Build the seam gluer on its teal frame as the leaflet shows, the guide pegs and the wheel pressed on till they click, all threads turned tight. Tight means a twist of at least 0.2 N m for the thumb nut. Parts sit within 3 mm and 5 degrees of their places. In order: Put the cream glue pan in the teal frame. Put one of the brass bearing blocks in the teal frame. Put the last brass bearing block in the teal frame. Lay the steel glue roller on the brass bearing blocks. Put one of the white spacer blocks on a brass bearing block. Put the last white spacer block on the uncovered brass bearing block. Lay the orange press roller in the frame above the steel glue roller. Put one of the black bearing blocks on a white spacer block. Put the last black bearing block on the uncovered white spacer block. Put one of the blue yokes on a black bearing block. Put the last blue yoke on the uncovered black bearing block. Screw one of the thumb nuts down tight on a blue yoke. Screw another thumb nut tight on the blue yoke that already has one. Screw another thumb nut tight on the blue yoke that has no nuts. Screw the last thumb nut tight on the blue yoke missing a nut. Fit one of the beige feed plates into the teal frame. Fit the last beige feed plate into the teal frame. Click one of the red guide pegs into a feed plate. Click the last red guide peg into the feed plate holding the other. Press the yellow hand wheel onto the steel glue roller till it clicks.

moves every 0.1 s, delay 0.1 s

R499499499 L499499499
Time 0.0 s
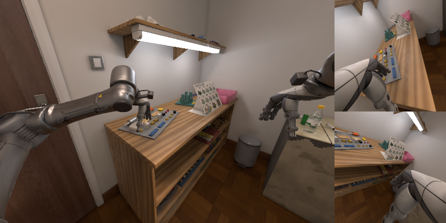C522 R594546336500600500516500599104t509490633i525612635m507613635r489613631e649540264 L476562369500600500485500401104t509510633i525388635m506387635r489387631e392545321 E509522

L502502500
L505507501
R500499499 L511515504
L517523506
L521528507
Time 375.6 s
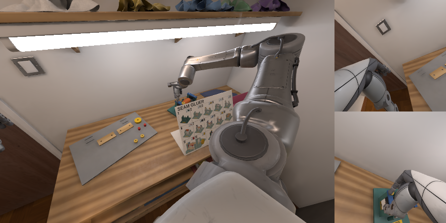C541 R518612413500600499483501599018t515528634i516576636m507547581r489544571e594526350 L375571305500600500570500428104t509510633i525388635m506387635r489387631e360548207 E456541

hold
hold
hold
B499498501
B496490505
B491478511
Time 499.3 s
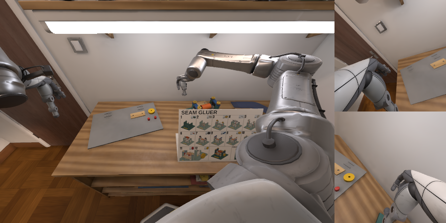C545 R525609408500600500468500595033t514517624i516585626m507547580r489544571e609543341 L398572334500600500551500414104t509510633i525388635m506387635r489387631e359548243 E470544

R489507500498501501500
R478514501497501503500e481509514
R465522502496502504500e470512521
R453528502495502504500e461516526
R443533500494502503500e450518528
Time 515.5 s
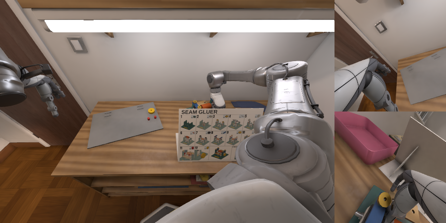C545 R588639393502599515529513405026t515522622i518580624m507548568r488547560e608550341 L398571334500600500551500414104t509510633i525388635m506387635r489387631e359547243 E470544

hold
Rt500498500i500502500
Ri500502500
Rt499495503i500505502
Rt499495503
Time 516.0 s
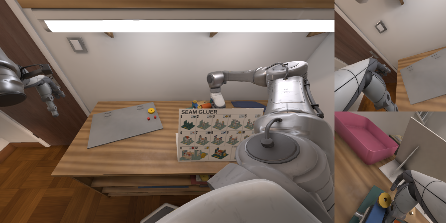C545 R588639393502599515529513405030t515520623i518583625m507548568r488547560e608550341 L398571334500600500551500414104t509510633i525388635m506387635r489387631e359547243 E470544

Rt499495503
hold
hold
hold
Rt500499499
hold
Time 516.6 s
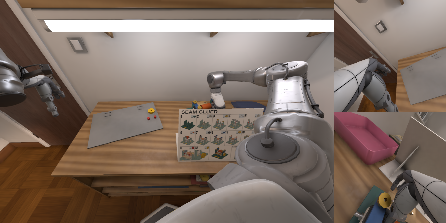C545 R588639393502599514529513405035t514516626i518586626m507548568r488547560e608550341 L398571334500600500551500414104t509510633i525388635m506387635r489387631e359547243 E470544

Rt500500499
hold
hold
R500491498
R499483496
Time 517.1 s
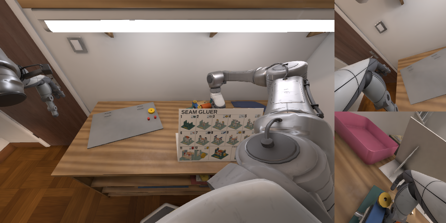C545 R588638393502599514529513405035t514516625i518586626m507548568r488547560e609549341 L398571334500600500551500414104t509510633i525388635m506387635r489387631e359547243 E470544

R499475495t500501500
R499470494i499500500m500499505r500498505
R497463493500498500500m500498508r501497507
R492462491500496500500i499499500m500499509r501497507
R483471490500490501500m500500507r500499505e500484498
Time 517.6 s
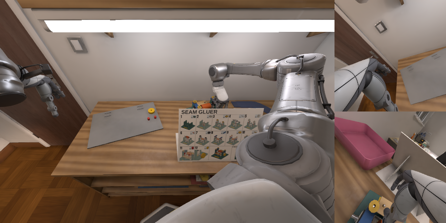C545 R586623390501599515532514406033t514517625i517585626m507546575r489544567e612541338 L398571334500600500551500414104t509510633i525388635m506387635r489387631e359547243 E470544

R475484489500485501500r500500504
R469492489501482501500r500500503
R468495489501481501500m500500501
R469495490501482501500
R471496490500483501500
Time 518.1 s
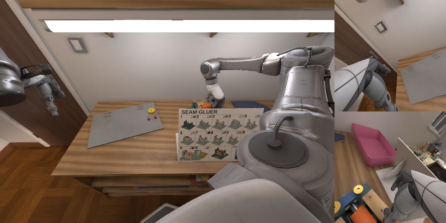C545 R571618385495599516559516421033t514517625i517585626m507547580r489544571e611537339 L398571334500600500551500414104t509510633i525388635m506387635r489387631e359547243 E470544

R477496492500487501500
R485497494500491501500
R493498496
R498499498
hold
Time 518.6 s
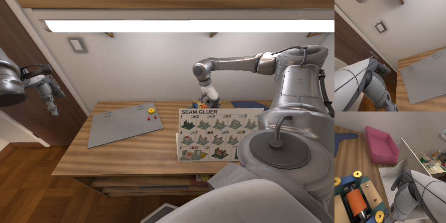C545 R564617383491598515569517430033t514517625i517585626m507547580r489544571e609537340 L398571334500600500551500414104t509510633i525388635m506387635r489387631e359547243 E470544

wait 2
Rt499498502i499504503
Rt498491507i499512508
Rt496481509i499517509
Rt496478506i501518505
Ri501514500
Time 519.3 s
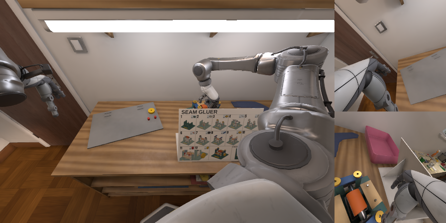C545 R564617383491598515569517430061t510498634i516604635m507547580r489544571e609538340 L398571334500600500551500414104t509510633i525388635m506387635r489387631e359547243 E470544

Rt499492499i501508499
hold
hold
R492499500500497500500t500502500i500494501
R482499501501494501500t501505500i500491501
R468499502501489501500t502508500i500489500
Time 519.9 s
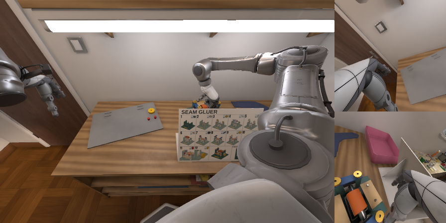C545 R562617384491598515571517431069t509492633i516608635m507547580r489544571e607538342 L398571334500600500551500414104t509510633i525388635m506387635r489387631e359547243 E470544

R457498504502486501500t502509500i500490500
R449499505502483501500t502510500i500490500
R446499505502482502500t502510500i500490500
R445499505502481502500t502511500i500490500
R445498505502481502500t502511500i500490500
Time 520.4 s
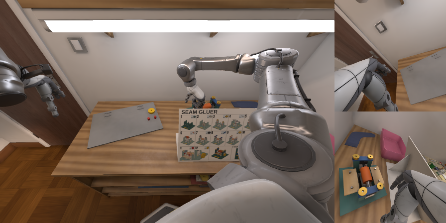C545 R538617386484598514586521454046t511507633i517591635m507547580r489544571e592543352 L398571334500600500551500414104t509510633i525388635m506387635r489387631e359547243 E470544

R447500505502481501500t502511500i500489500e458506518
R450501505502482501500t502511501i500489500e457503516
R454502504502481500500t502509501i500494500e460504513
R458504504501481499500t501507500i500495500
R464506503501481499500t500499500i500499500
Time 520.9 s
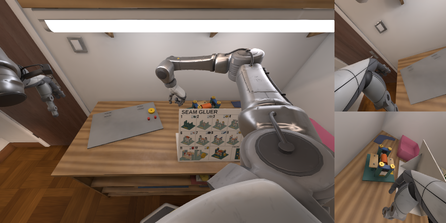C545 R514618389480597510596522483024t514522634i517577635m507547580r489544571e576544358 L398571334500600500551500414104t509510633i525388635m506387635r489387631e360547243 E470544

R468506503502481499500t500505498i501490498m500500499r500500499
R473508502502481498500t500499500i499499500m500500501r500500501
R477510502501481496500t500504500i499499500
R482511501501481496500r500500501
R485512500501482496500t500507499i501493499m500500499r500500499
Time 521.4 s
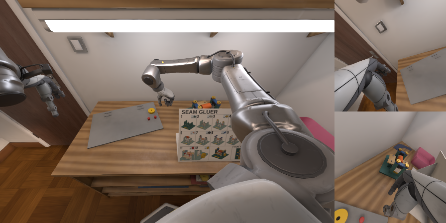C545 R497623391482598504596517520018t515526634i516573635m507547580r489544572e559547361 L398571334500600500551500414104t509510633i525388635m506387635r489387631e360547243 E470544

R488513500501482495500t501517496i503481495m500500497r500500497
R488513500501482495500t500501500i500499500m500501500r500500499
R489512501501482495500t499495502i499508502r500500501
R488512500501481495500t498491502i498512503m500500502
R489512500501481494500
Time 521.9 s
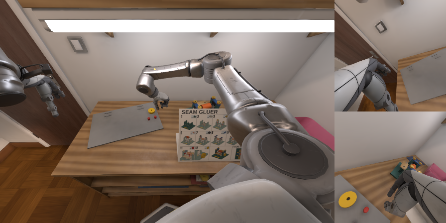C545 R491629392490599500587509548009t516532633i517568635m507547580r489544571e553548361 L398571334500600500551500414104t509510633i525388635m506387635r489387631e360547243 E470544

R488514500501482495500
R489519500501484495500
R491524499501486496500
R495523499501491498500
R498519500501496500500
